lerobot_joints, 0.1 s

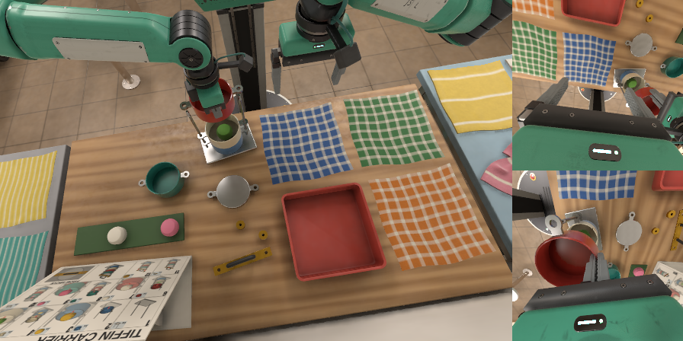R joints 99 36 -105 124 -89 78 -13, 444 -109 263, 0 0 -100, 98 18 0, 2. L joints 77 28 -61 114 88 -115 82, 493 96 378, 0 0 -100, 0 -100 0, 110. Torso joints 742. Base. Camera 816 -29 763, -36 -1 -93, 14 99 -6
{"right_j1.pos": 99.2, "right_j2.pos": 36.1, "right_j3.pos": -105.0, "right_j4.pos": 124.4, "right_j5.pos": -89.4, "right_j6.pos": 78.1, "right_j7.pos": -12.9, "right_grip.pos": 2, "left_j1.pos": 77.1, "left_j2.pos": 28.3, "left_j3.pos": -60.8, "left_j4.pos": 114.1, "left_j5.pos": 88.3, "left_j6.pos": -115.5, "left_j7.pos": 82.5, "left_grip.pos": 100, "t1.pos": 741.7, "forward.pos": 0.0, "left.pos": 0.0, "turn_left.pos": 0.0}

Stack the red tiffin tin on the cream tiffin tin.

{"right_j1.pos": 98.2, "right_j2.pos": 35.9, "right_j3.pos": -105.6, "right_j4.pos": 124.3, "right_j5.pos": -90.8, "right_j6.pos": 77.4, "right_j7.pos": -12.7, "right_grip.pos": 0, "left_j1.pos": 77.0, "left_j2.pos": 28.3, "left_j3.pos": -60.8, "left_j4.pos": 114.1, "left_j5.pos": 88.3, "left_j6.pos": -115.5, "left_j7.pos": 82.4, "left_grip.pos": 100, "t1.pos": 741.9, "forward.pos": 0.2, "left.pos": -0.2, "turn_left.pos": 0.0}
